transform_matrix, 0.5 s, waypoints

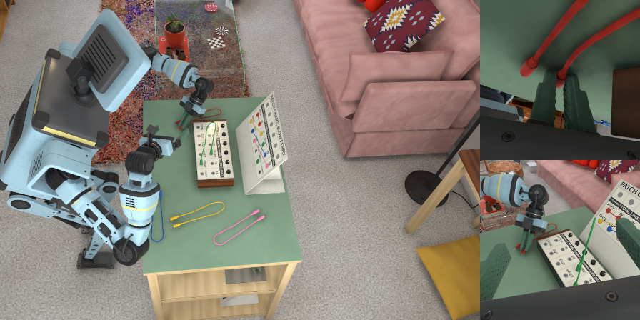R 439 -133 1112, 48 84 -27, 87 -40 29, 110. L 485 187 766, -49 -45 -74, 67 -74 0, 10. Base. Camera 464 -1159 2350, 13 58 -81, 99 -11 8
right matrix: -0.136 0.869 0.476 0.439 0.375 -0.400 0.837 -0.133 0.917 0.292 -0.271 1.112; gripper: 0.110
left matrix: 0.548 0.675 -0.494 0.485 0.501 -0.738 -0.452 0.187 -0.670 0.000 -0.743 0.766; gripper: 0.010
base: 0.000 0.000 0.000

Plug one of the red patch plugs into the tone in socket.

left matrix: 0.881 0.434 -0.187 0.509 0.300 -0.819 -0.489 0.164 -0.365 0.375 -0.852 0.906; gripper: 0.000
